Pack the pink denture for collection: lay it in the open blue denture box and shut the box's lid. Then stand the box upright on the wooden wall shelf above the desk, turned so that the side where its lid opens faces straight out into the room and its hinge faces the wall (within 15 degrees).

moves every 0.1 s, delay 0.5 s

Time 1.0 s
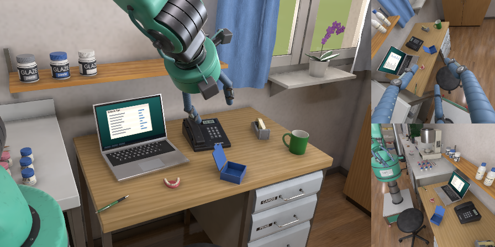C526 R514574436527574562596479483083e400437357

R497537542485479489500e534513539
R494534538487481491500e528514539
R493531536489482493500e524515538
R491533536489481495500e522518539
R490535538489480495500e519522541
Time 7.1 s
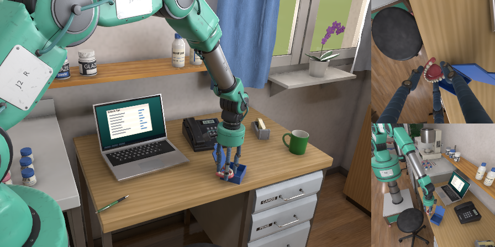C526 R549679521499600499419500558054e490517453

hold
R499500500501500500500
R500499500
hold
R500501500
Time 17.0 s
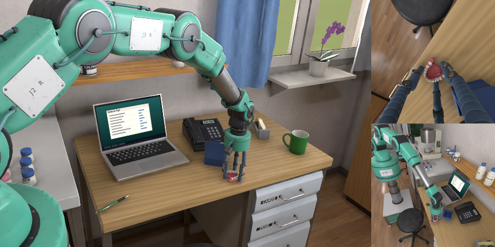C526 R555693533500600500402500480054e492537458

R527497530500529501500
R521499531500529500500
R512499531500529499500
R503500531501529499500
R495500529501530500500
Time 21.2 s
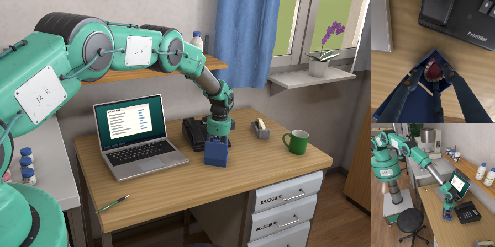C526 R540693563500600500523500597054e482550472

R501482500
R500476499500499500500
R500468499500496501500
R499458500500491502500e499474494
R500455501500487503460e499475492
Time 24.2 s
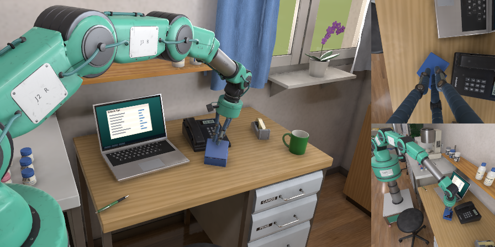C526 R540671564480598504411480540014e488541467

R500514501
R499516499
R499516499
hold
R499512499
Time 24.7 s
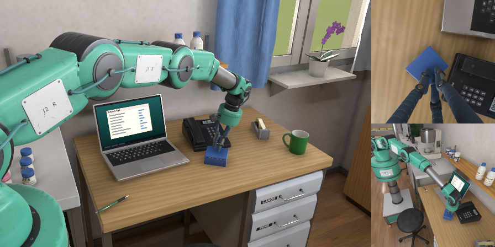C526 R542682570478597505405478523014e489561470

R499505498
R499495495501500501540
R500483488500500501540
R502476484500500500540
R503479485500500500540
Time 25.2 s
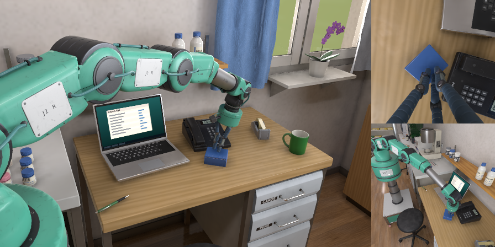C526 R542683571479598505405478523013e489563471

R501490489500500500540
R501496495500500500540
R500498498500500500540
R500499500500500500540
R500499500499500500540
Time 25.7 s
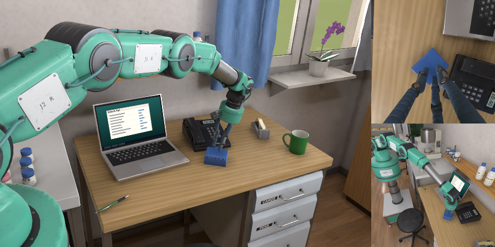C526 R542676565478597505405478523050e490550468

R500499500499500500540
R500500500500500500536
R500500500
hold
hold
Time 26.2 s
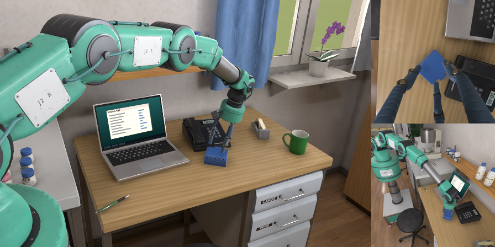C526 R543675564478597506405478523080e490547467

R499505501
R498511503
R496520504
R495524504
R495526503
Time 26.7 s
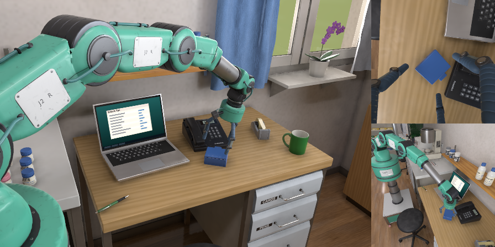C526 R543675564478597505405478523128e490548467

R495525502
R495520501
R496513501
R498507500
hold
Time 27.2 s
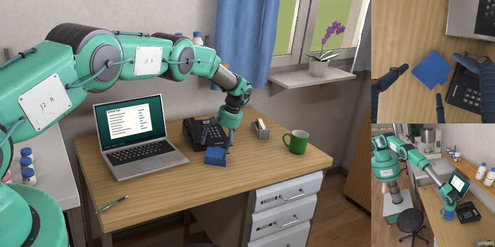C526 R541684566478597505405478523128e490555469

hold
R500499500500500500468
hold
hold
hold
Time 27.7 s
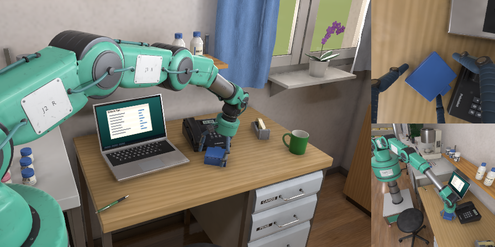C526 R539692566478597505405478523128e489562470

hold
hold
hold
hold
R500493500e499498498
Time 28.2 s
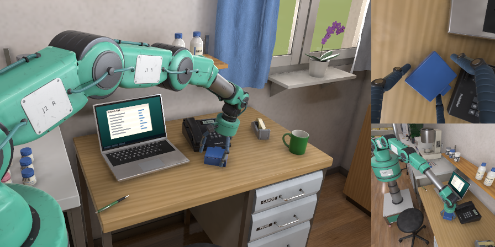C526 R539692566478597505405478523108e489562470

R500484500
R499469501500502500500
R496457501500505500500
R492449502500509500500
R488447502500512500500
R484448503500517501500
R480449504499521501500
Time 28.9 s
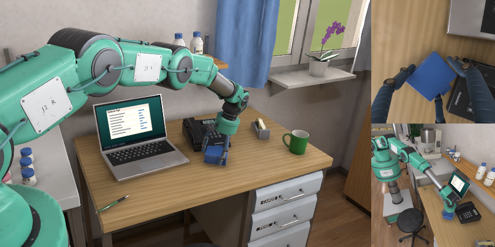C526 R539688566478597505405478523098e488557469

R475451505499524501500
R472454506499526500500
R468458506500527500500
R468462507500528501500
R467465506499529501500
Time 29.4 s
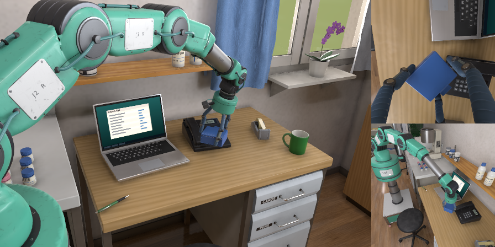C526 R533661568480597511413477545098e482528465

R467464506499529501500
R466464506500528500500
R468464507500529500500
R467464507500529501500
R467464506500529501500
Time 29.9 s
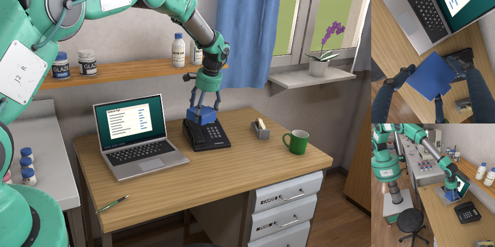C526 R519640571487597519442477578098e471507461

R468464506499529500500
R467465508499529500500
R466467511500529501500
R465468514500529501500
R465470519500529500500
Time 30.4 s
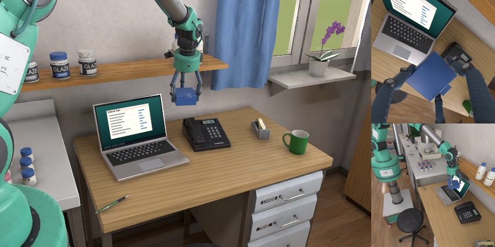C526 R501621574498597523491477597098e455488456

R464475525499528500500
R464479531500527500500
R465484536500525500500
R468490541500522500500
R471495544500519500500
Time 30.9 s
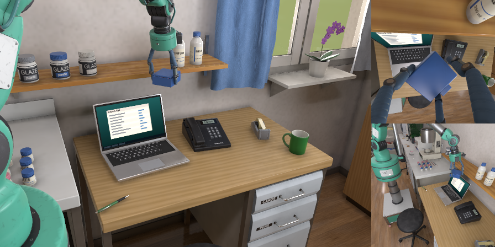C526 R481601580511597520547477585098e438477455

R475500544501515501500
R479504540501511500500
R485504530501507500500
R491502519501504500500
R497500508501502500500
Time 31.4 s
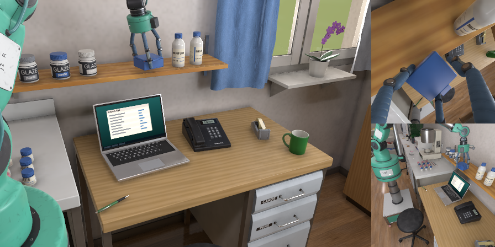C526 R463592600519597512581477555098e428490471

R499499502
hold
hold
hold
hold
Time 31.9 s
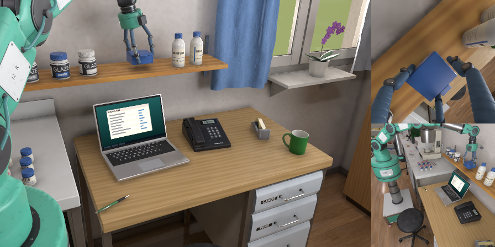C526 R455594616521597509588478541098e425506483

R500505500
R500510500
R500516500
R500517499
R500515499
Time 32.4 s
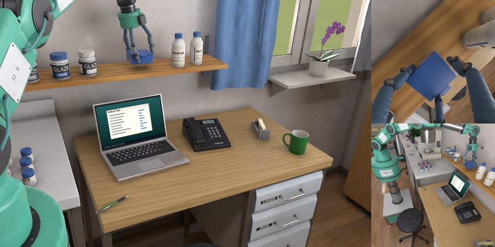C526 R454594616521597509589477540098e425507483

R500511500
hold
R500503500
hold
hold
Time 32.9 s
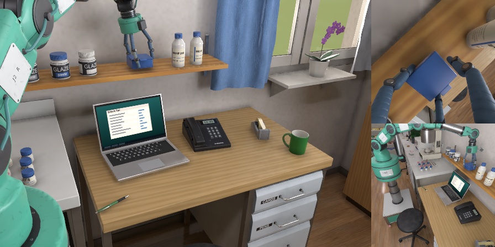C526 R454601616521597509589477541098e425509484

R500503500500500500530
Re499510497
Re499510497
hold
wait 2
R499497499
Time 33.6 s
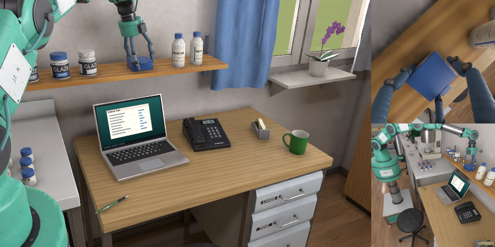C526 R454602616520597509589478541098e425510484

R498490499
R496479498
R495469497
R494461494
R495458490
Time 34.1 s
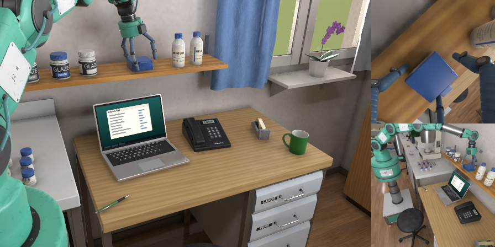C526 R454603616521597509589477541128e425511484

R498460484
R502463478
R505469478
R504479484
R502490491
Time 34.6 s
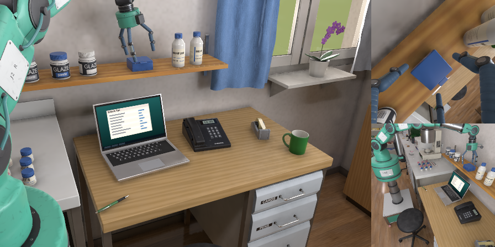C526 R452588614521597510588477541128e423502480

hold
hold
hold
hold
hold
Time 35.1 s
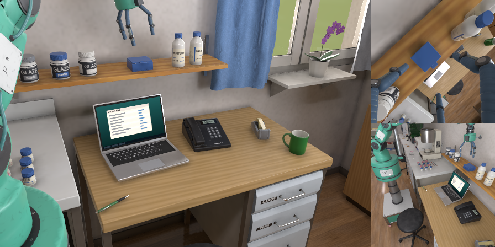C526 R453573605521597510589477540128e423489472

hold
hold
hold
hold
hold
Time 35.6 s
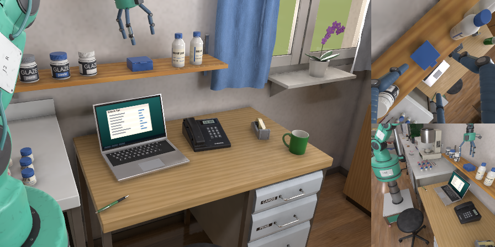C526 R453572604521597509589477541128e423489471

hold
hold
hold
hold
hold
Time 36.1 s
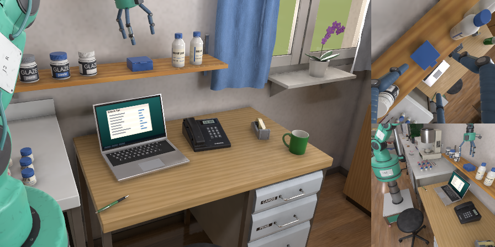C526 R453572604521597509589477541128e423489471

hold
hold
hold
hold
hold
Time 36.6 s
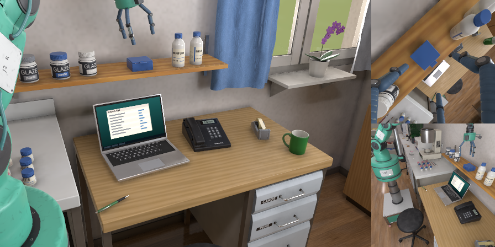C526 R453572604521597509589477541128e423489471

done
